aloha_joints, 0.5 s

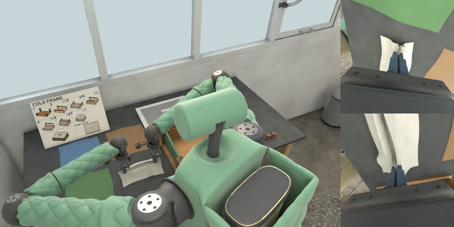R joints 85 43 -108 130 73 -76 18, 535 -104 63, 0 0 -100, 95 -32 0, 4. L joints 76 39 -95 122 -107 84 -24, 593 67 62, 0 0 -100, 95 -32 0, 4. Torso joints 699. Base. Camera -295 489 1235, 58 -51 -63, -67 -74 -3
[1.321, 0.687, -1.656, 2.133, -1.875, 1.468, -0.423, 0.03, 1.486, 0.755, -1.877, 2.274, 1.274, -1.333, 0.316, 0.04, 0.699, 0.000, 0.000, 0.000]

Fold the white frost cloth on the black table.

[1.378, 0.683, -1.627, 2.139, -1.802, 1.501, -0.425, 0.00, 1.541, 0.772, -1.836, 2.286, 1.358, -1.368, 0.289, 0.05, 0.700, 0.000, 0.000, 0.000]
